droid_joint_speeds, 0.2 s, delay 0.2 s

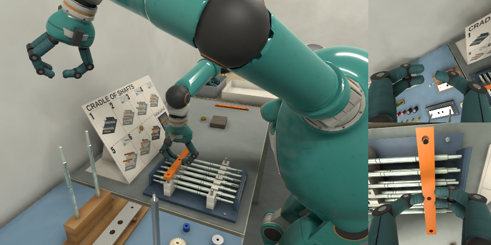R joints 113 7 -86 68 97 -78 83, 423 170 75, -2 0 -100, 100 0 -2, 16, tips 0 -18 129, 12 16 130, -12 16 130. L joints 138 84 -101 79 -82 78 -99, 615 410 411, 51 10 -86, -43 -83 -35, 19, tips 0 18 129, 12 -17 131, -12 -17 130. Torso joints 439. Base. Camera 153 796 554, 34 -83 -43, -93 -38 1

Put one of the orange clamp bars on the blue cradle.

[-0.02, -0.01, -0.01, -0.02, -0.01, 0.01, 0.00, 0.99, 0.000, 0.000, 0.000, 0.000, 0.000, 0.000, 0.000, 0.000, 0.000, 0.00, 0.00, 0.00, 0.00, 0.00, 0.00, 0.00, 0.85, 0.000, 0.000, 0.000, 0.000, 0.000, 0.000, 0.000, 0.000, 0.000, 0.000, 0.000, 0.000, 0.00]
